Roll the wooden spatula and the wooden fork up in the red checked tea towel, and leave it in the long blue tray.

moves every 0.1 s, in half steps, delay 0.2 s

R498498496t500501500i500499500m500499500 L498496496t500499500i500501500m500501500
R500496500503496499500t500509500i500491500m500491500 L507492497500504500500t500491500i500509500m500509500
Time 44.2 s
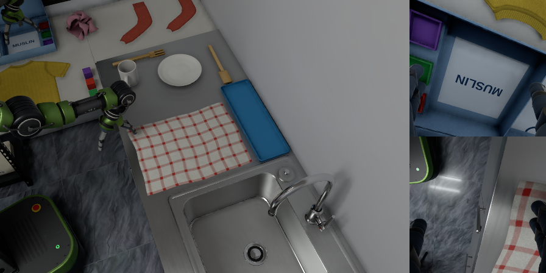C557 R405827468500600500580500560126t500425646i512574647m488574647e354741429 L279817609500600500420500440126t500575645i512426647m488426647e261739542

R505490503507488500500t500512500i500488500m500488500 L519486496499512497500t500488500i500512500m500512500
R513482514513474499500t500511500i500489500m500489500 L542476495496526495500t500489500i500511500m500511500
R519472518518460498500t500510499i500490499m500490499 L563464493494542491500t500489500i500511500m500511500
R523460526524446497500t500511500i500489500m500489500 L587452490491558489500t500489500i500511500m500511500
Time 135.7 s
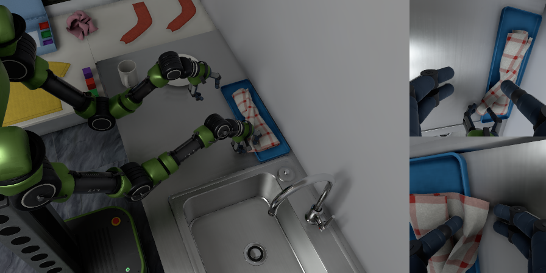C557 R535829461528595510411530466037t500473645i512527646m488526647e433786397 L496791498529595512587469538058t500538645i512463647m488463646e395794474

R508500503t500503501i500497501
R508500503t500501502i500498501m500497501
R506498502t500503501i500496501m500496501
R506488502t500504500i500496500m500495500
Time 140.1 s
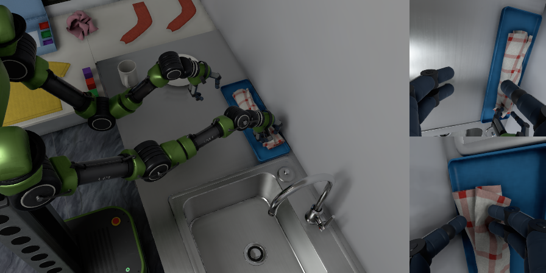C557 R556821468536592514413539468028t500477645i512522646m488522646e449767406 L496791498529595512587469538058t500538645i512463647m488463646e395794474

R492480497
R487468494
R481458489
R470448480499500502500
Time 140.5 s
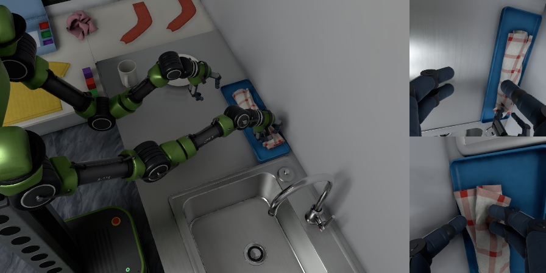C557 R556819468536592514413539468027t500478645i512522647m488522646e448768405 L496791498529595512587469538058t500538645i512463647m488463646e395794474

R458444469
R443444456499500504500
R431446445498500506500
R424446438497500508500
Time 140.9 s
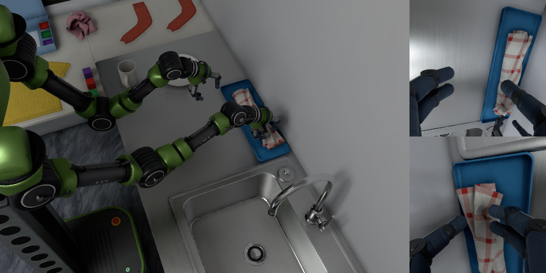C557 R551812465536592513413538468027t500478645i512521647m488522646e445774403 L496791498529595512587469538058t500538645i512463647m488463646e395794474

R422446434497500508500
R423448435497500508500
R427452440497500508500
R441462452495500507500
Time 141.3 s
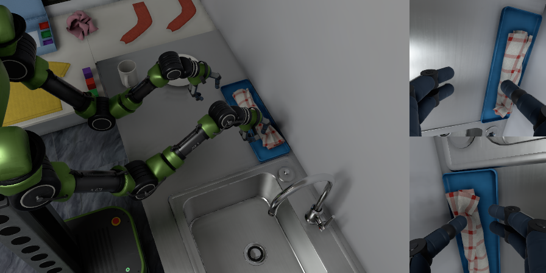C557 R538801454532594512412535468027t500478645i512521647m488522646e435785395 L496791498529595512587469538058t500538645i512463647m488463646e395794474

R458474466497500505500
R476484481
hold
hold
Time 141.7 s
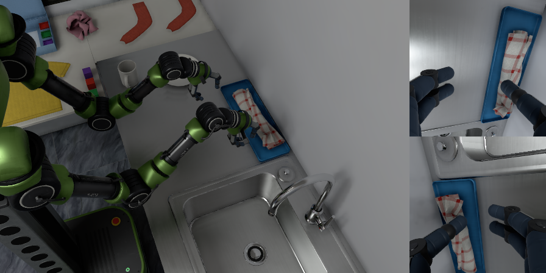C557 R529795446530595511411532467027t500478645i512521647m488522646e432789393 L496791498529595512587469538058t500538645i512463647m488463646e395794474

hold
R498498499
hold
hold
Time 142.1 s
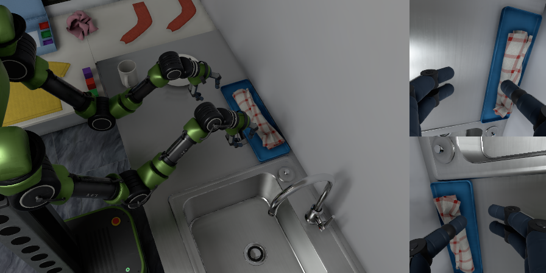C557 R527795445529595511411531467027t500478645i512521647m488522646e432789392 L496791498529595512587469538058t500538645i512463647m488463646e395794474

hold
hold
hold
hold
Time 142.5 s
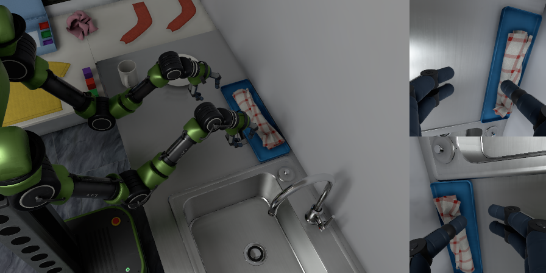C557 R527795445529595511411531467027t500478645i512521647m488522646e432789392 L496791498529595512587469538058t500538645i512463647m488463646e395794474

hold
hold
hold
hold
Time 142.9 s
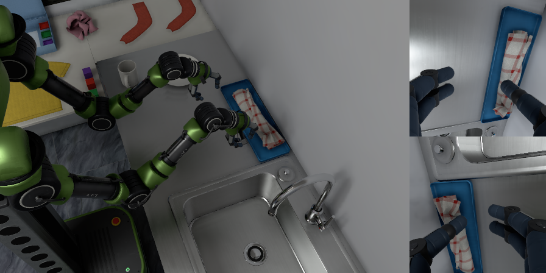C557 R527795445529595511411531467027t500478645i512521647m488522646e432789392 L496791498529595512587469538058t500538645i512463647m488463646e395794474

done
